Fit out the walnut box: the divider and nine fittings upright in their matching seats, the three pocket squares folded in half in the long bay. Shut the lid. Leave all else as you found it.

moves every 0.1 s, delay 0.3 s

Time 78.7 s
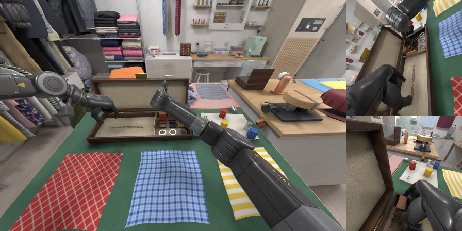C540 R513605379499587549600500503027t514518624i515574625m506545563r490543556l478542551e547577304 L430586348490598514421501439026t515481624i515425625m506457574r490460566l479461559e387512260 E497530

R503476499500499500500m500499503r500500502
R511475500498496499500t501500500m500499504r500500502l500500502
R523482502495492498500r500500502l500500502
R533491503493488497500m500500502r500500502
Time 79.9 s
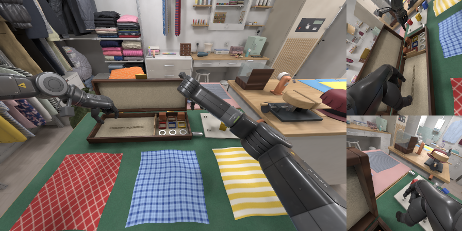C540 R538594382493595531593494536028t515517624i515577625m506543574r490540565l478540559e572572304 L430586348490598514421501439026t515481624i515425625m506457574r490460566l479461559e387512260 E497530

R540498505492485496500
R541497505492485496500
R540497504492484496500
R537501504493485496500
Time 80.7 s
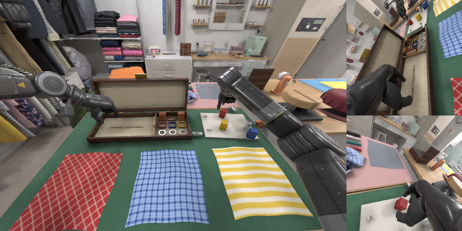C540 R571594385497600505566498575028t515517624i515577625m506543574r490540566l479539559e593566297 L429586348490598514421501439026t515481624i515425625m506457574r490460566l479461559e386512260 E497530

R500517499
R500509499
hold
hold
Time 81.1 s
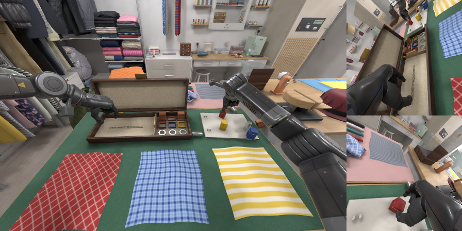C540 R577602386500600500560500580028t515517624i515577625m506543574r490540566l479539559e596569295 L429586348490598514421501439026t515481624i515425625m506457574r490460566l479461559e386512260 E497530

R500499499
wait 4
R499499499
hold
hold
hold
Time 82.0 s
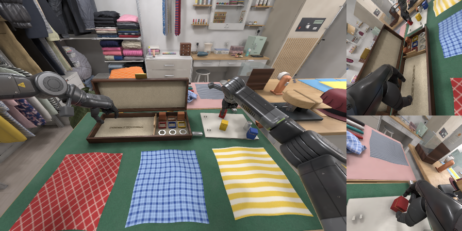C540 R577604386500600500561500580028t515517624i515577625m506543574r490540566l479539559e596571295 L429586348490598514421501439026t515481624i515425625m506457574r490460566l479461559e386512260 E497530

Rt500505500i500496500
hold
Ri500496500
Rt500503500i500496500
Rt500503500i500496500
Rt500503500i500496500
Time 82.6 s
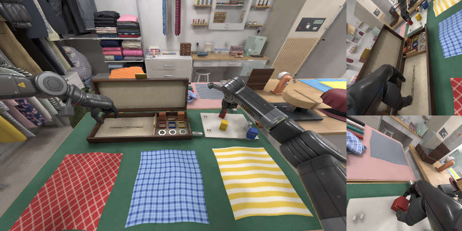C540 R576604386500600500561500580023t515521624i515574625m506543574r490540566l479539559e595571295 L429586348490598514421501439026t515481624i515425625m506457574r490460566l479461559e386512260 E497530

Rt500503500i500496500
Rt500503500i500496500
Rt500501500i500498500
Rt500506498i501493498m500500499r500501499l500500499
Rt501512497i502488497m500500497r500500497l500500497
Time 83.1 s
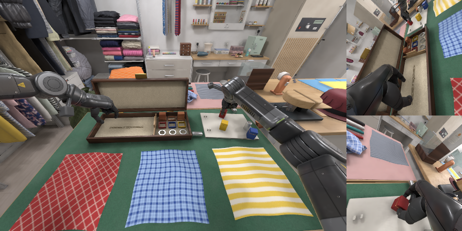C540 R576604386500600500561500580017t515524624i515569626m506543574r490540566l479539559e595571295 L429586348490598514421501439026t515481624i515425625m506457574r490460566l479461559e386512260 E497530

Rt501514497i502487497l501500497
Rm500500497r500500497
Ri501487497m500500497r500500497l501501498
Rm500500497l500500498
Rm500500497r500500497l500500498
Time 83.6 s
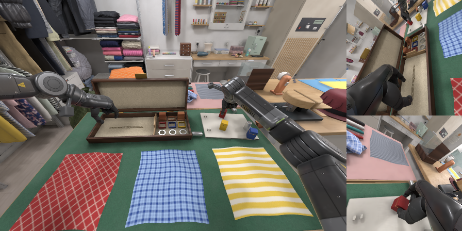C540 R576604386500600500561500580015t515526624i516568625m506543571r490540563l479539557e595571295 L429586348490598514421501439026t515481624i515425625m506457574r490460566l479461559e386512260 E497530

Rm500500497r500500497l500500498
R500498499
R500493499m500500497r500501498l500501498
R500487499e499491502
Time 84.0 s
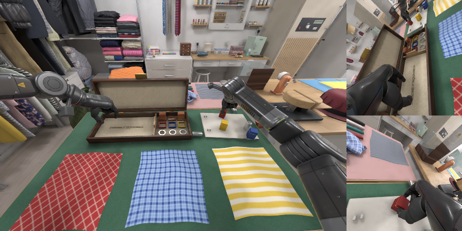C540 R576604386500600500561500580015t515526624i515568625m506543567r490540560l479540554e595571295 L429586348490598514421501439026t515481624i515425625m506457574r490460566l479461559e386512260 E497530

R500478499
R500470498m500501499r499501499l500501499
R495465497500499500500
R488465496500497500500
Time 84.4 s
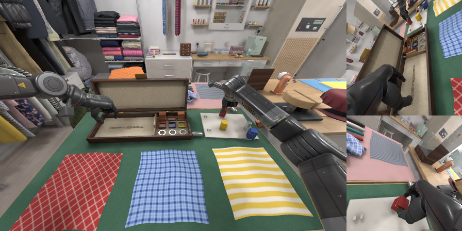C540 R576601386500600500561500580015t515526624i515568625m506543564r490540558l479541552e595570295 L429586348490598514421501439026t515481624i515425625m506457574r490460566l479461559e386513260 E497530

R474477493500494500500m500501499r500501499
R460489490500491500500
R453497488500489500500e489500506
R451498488500489500500
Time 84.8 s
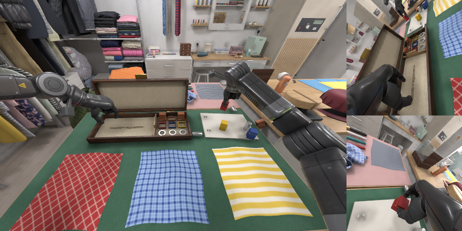C540 R573588385500600501558500581015t515526624i515568625m506544563r490541557l478542551e594564297 L429586348490598514421501439026t515481624i515425625m506457574r490460566l479461559e386513260 E497530

R451498488500489500500
R451499487499489500500
R451499487499489500500
R450499487500488501500
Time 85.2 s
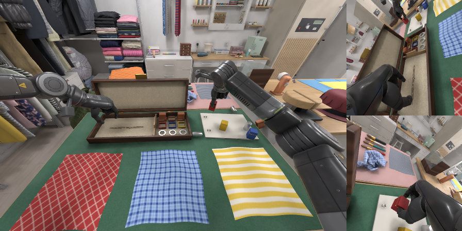C540 R553587381500600501545499589016t515526624i515568625m506545562r490542556l478542551e590564299 L429586348490598514421501439026t515481624i515425625m506457574r490460566l479461559e386513260 E497530

R451499488500488501500e480499507
R451499488500489500500
R451498488500489500500
R451499487500489501500
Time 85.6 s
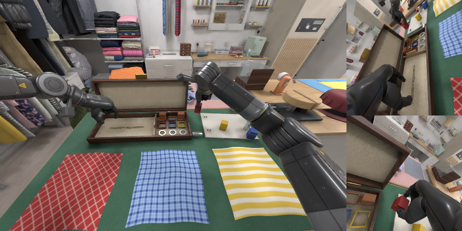C540 R530587375500600500528500596016t515526624i515568625m506545562r490542556l478542551e581565303 L429586348490598514421501439026t515481624i515425625m506457574r490460566l479461559e387512260 E497530

R452499487500489501500
R452499487500489500500
R451498488500489500500e471496504
R453500488501489501500e472496503
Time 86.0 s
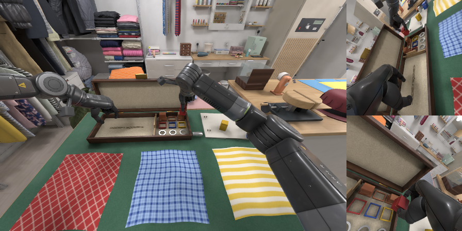C540 R511587371499600500514500599016t515526624i515568625m506545562r490542556l478542551e573564305 L430586348490598514421501439026t515481624i515425625m506457574r490460566l479461559e387512260 E497530

R464509490501492501500
R477519493500495501500
R490526497500497500500
R497527499
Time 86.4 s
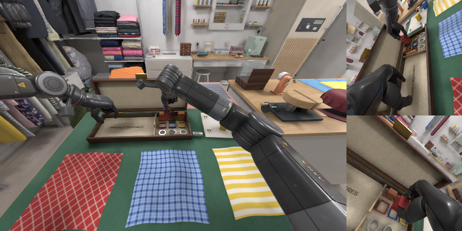C540 R491587367500600500498500600016t515526624i515568625m506545562r490542556l478542551e561563307 L430586348490598514421501439026t515481624i515425625m506457574r490460566l479461559e387512260 E497530

R501520499
R501513498500500501500
R501505499
hold
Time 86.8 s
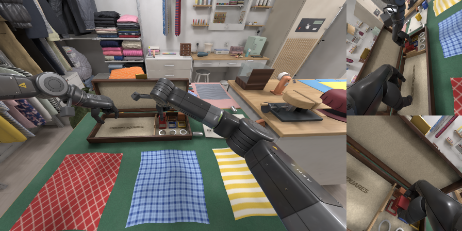C540 R487598366500600500495500600016t515526624i515568625m506545562r490542556l478542551e557569306 L430586348490598514421501439026t515481624i515425625m506457574r490460566l479461559e387512260 E497530

hold
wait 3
R502498499
hold
hold
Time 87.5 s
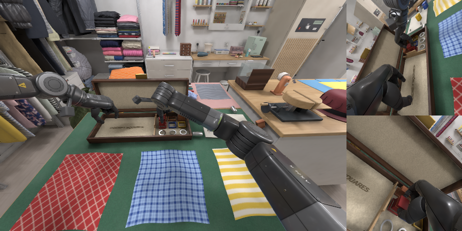C540 R487601366499600500495500600016t515526624i515568625m506545562r490542556l478542551e558571306 L430586348490598514421501439026t515481624i515425625m506457574r490460566l479461559e387512260 E497530

hold
R501499499
R501500499500499500500
R501501499
R501502499
R501503499
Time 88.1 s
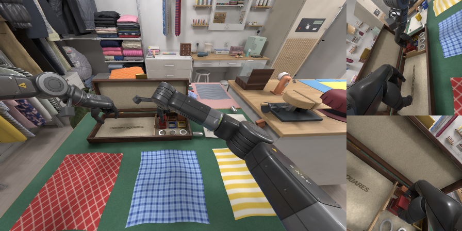C540 R487601366499600500494500600016t515526624i515568625m506545562r490542556l478542551e558571306 L430586348490598514421501439026t515481624i515425625m506457574r490460566l479461559e387512260 E497530

R501503499
R501504499
R501504499
R501503499
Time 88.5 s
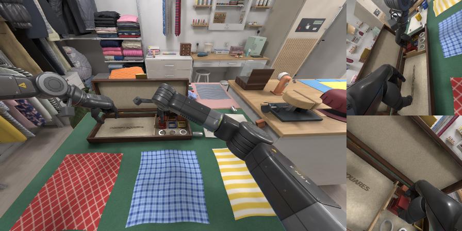C540 R487602366499600500494500600016t515526624i515568625m506545562r490542556l478542551e558572306 L430586348490598514421501439026t515481624i515425625m506457574r490460566l479461559e387512260 E497530

R501503499
R501502499
hold
R501499499
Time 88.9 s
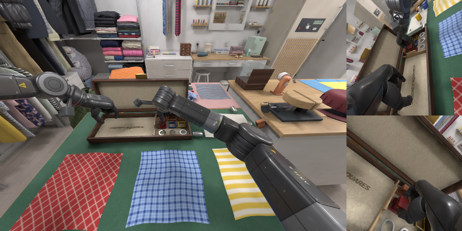C540 R487604366499600500494500600016t515526624i515568625m506545562r490542556l478542551e558573305 L430586348490598514421501439026t515481624i515425625m506457574r490460566l479461559e387512260 E497530

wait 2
Rt500510498i501490498r500501500
R501498499t500503499i501497499
Rt500499500i500501500r500499500
Rt500499500i500501500r500499500
R501498499t500498500i500502500
Rt500498500i500502500
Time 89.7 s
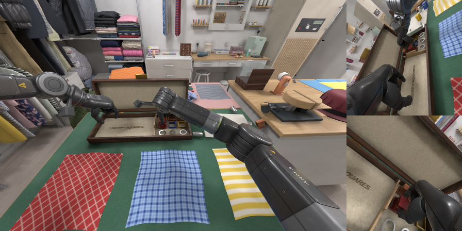C540 R487605366499600500494500600016t515525624i515568625m506545562r490542556l478542551e558574305 L430586348490598514421501439026t515481624i515425625m506457574r490460566l479461559e387512260 E497530

Rt500498500i500502500
Rm500499503r500499502l500499501
Rm500498507r500499504l501497503
Rt500499500m500498508l501498505
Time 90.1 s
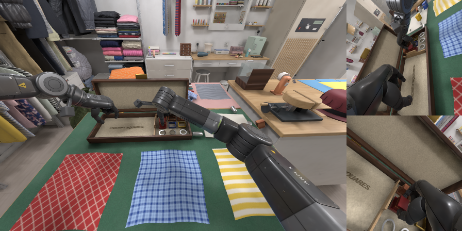C540 R487605366499600500494500600020t515523624i515571625m506545562r490541556l478542551e558573305 L430586348490598514421501439026t515481624i515425625m506457574r490460566l479461559e387512260 E497530

Rm500499507r500500506l500499503
Rm500501505l500500502
Rm500500502r500500504l500500502
Rm500501502
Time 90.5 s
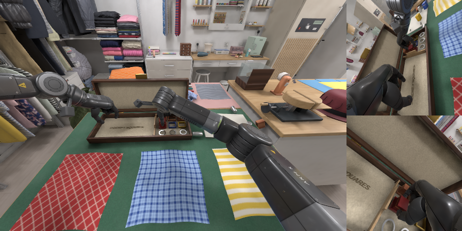C540 R487605366499600500494500600021t515522624i515572625m506543570r490540560l479539555e558573305 L430586348490598514421501439026t515481624i515425625m506457574r490460566l479461559e387512260 E497530

R501496499r500500502l500500502
R501490499
R502482499l500500502
R503476498
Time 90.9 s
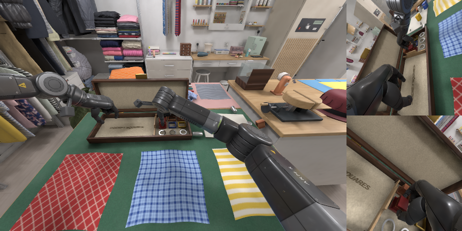C540 R487605366499600500494500600021t515521624i515572625m506543573r490540565l478539557e558573305 L430586348490598514421501439026t515481624i515425625m506457574r490460566l479461559e387512260 E497530

R512477498500502500500i500501500l501500501e508487502
R528483498500505500500
R543491497500507500500t500499500
R551495497500508500500
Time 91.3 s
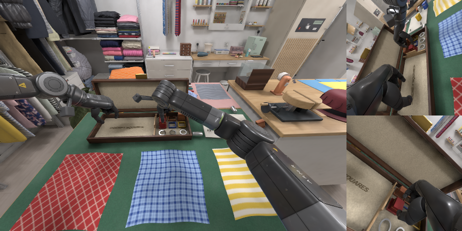C540 R488597366499600500494500600022t515521624i515572625m506544574r490540566l478539559e558571306 L430586348490598514421501439026t515481624i515425625m506457574r490460566l479461559e387512260 E497530

R553498497500509500500t500498500i500501500
R552498497500509500500t500499500e537502491
R551498496500509500500t500499500i500501500e536500489
R552498496499509500500e535500488
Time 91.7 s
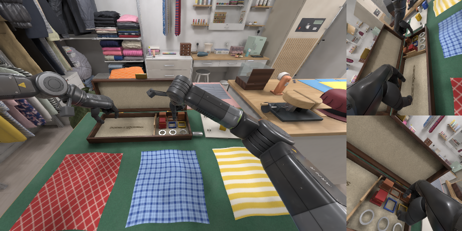C540 R505594365499600501504499600023t515521624i515573626m506544574r490540566l479539560e570569305 L430586348490598514421501439026t515481624i515425625m506457574r490460566l479461559e387512260 E497530

R553499496499509500500t500499500i500501500e534501486
R553499497499509500500
R553498497500509499500t500498500i500501500
R553498496500509499500
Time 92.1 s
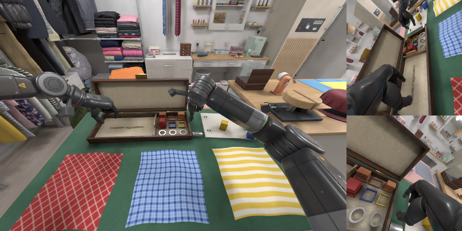C540 R527594363499600500517500598024t515520624i515574626m506544574r490540566l479539560e586570300 L429586348490598514421501439026t515481624i515425625m506457574r490460566l479461559e386512260 E497530

R552498496500509500500i500501500
R552498497500509500500
R547501497500508500500i500501500e524497482
R541507497500507500500e521498483
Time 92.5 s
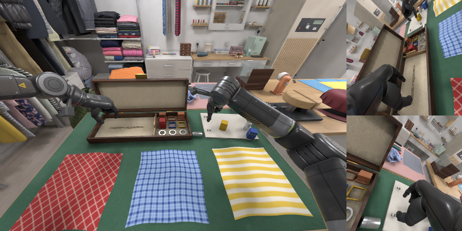C540 R549593362499600500530500595026t515518624i515575626m506544574r490540566l479539560e599571293 L429586348490598514421501439026t515481624i515425625m506457574r490460566l479461559e386513260 E497530

R528515497500505499500
R514522498
R503522499
R499516500
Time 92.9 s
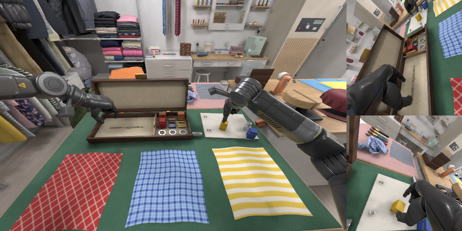C540 R567595361499600501541500591027t515518624i515576626m506544574r490540566l479539560e610570285 L429586348490598514421501439026t515481624i515425625m506457574r490460566l479461559e386513260 E497530

R500509499500500500500
R500503499
hold
hold
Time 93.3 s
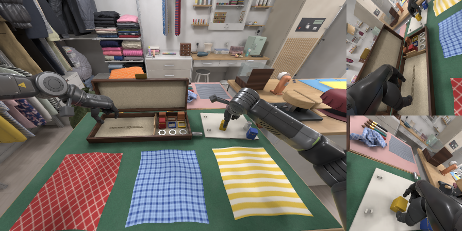C540 R569604361500600500542500591027t515518624i515576626m506544574r490540566l479539560e612574282 L429586348490598514421501439026t515481624i515425625m506457574r490460566l479461559e386512260 E497530

hold
hold
R499499499
hold
R499499499
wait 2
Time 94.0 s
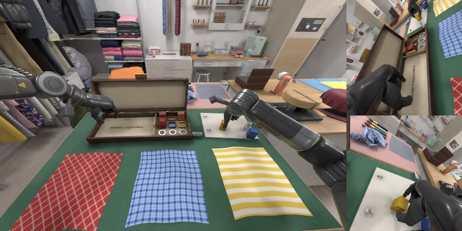C540 R569604361500600500542500591027t515518624i515576626m506544574r490540566l479539560e612574282 L429586348490598514421501439026t515481624i515425625m506457574r490460566l479461559e386512260 E497530

hold
Rt500505500i500495500
hold
Ri500494500
Rt500504500i500494500
Ri500494500
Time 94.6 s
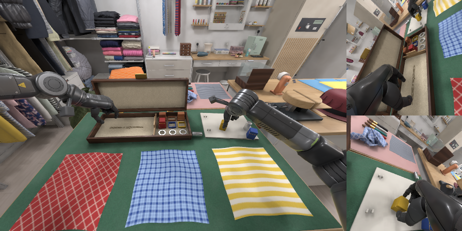C540 R569604361500600500542500591024t515520624i515574626m506544574r490540566l479539560e612574282 L429586348490598514421501439026t515481624i515425625m506457574r490460566l479461559e386512260 E497530

Rt500503500i500494500
Ri500496499
Rt501508498i501492497m500500498r500500498l500500498
Rt501513497i502487496m500500497r500500497
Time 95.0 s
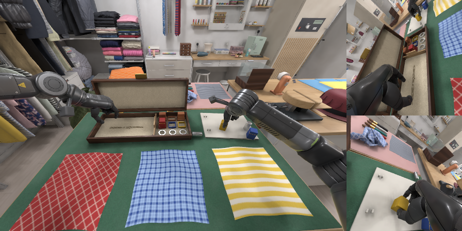C540 R569604361500600500542500591018t515523624i515568626m506544574r490540566l479539560e612574282 L429586348490598514421501439026t515481624i515425625m506457574r490460566l479461559e386512260 E497530

Rt501515496i502487496m500500497l501500497
Ri502487497m500500497r500500497
Rm500500497r500500497l501501498
Rm500500497r500500497l500500498
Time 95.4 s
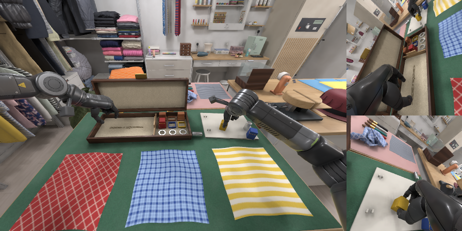C540 R569604361500600500542500591016t515524624i515566625m507544572r490540564l479539558e612574282 L429586348490598514421501439026t515481624i515425625m506457574r490460566l479461559e386512260 E497530

Ri501485496m500500497r500500497l500500498
hold
R500498499m500500497r500501497l500501498
R500493499
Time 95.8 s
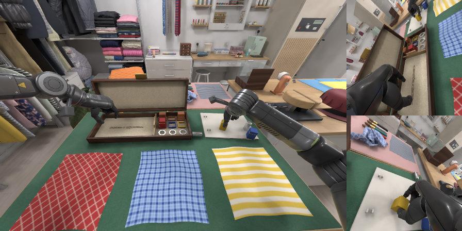C540 R569604361500600500542500591015t515525624i516567625m507544568r490540561l479540555e612574282 L429586348490598514421501439026t515481624i515425625m506457574r490460566l479461559e386512260 E497530

R500487499m500500497l500501498
R500479499m500501498r499501498
R499472499
R496466500500499500500
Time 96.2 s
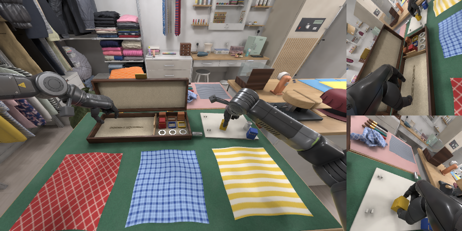C540 R569603361500600500542500591016t515525624i515567625m507544565r491541558l479540553e612574282 L429586348490598514421501439026t515481624i515425625m506457574r490460566l479461559e386512260 E497530

R490466500500497500500t501513497m500500499r500502499l500501499
R476475502500494500500e487488514
R463487503500491500500
R455496504500489500500
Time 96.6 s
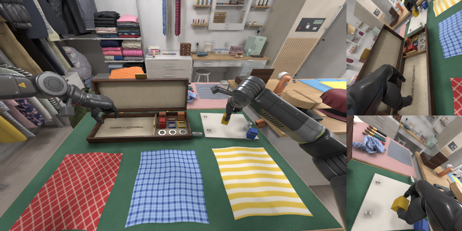C540 R568591361500600500541500591016t515525624i515567625m507545563r490542556l479541552e611570284 L429586348490598514421501439026t515481624i515425625m506457574r490460566l479461559e386512260 E497530

R452499504500489500500
R451498504500488500500
R451498504500488500500
R452498504501488500500e472497515
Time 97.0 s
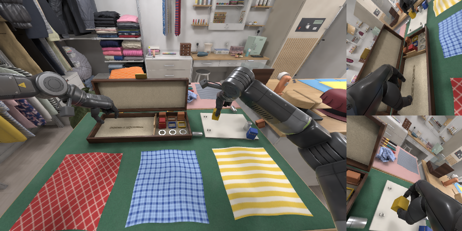C540 R552587363500600500528500596016t515525624i515566625m507545562r490543556l478542551e604567290 L429586348490598514421500439026t515481624i515425625m506457574r490460566l479461559e386512260 E497530

R453499504501488501500e472497514
R453499504500488501500e470498513
R455502503500489500500e470499512
R465510503501492500500
